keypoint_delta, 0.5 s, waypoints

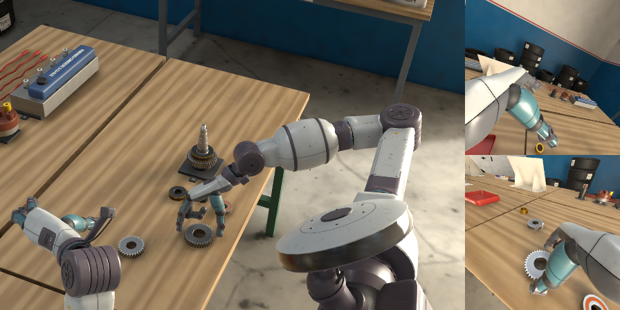R -1 1261 1224, -5 90 -43, -99 0 11, 65, tips 21 0 154, 21 116 155, 8 54 93. L -286 899 892, 3 53 85, 98 15 -13, 119, tips 21 13 152, 30 -130 154, 6 -130 154. Camera 1293, 5 62 78, 100 -7 0

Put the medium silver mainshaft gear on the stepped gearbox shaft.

R501513498504501500495500501t500500500i500499500m500500500 L500500500501500500501499500
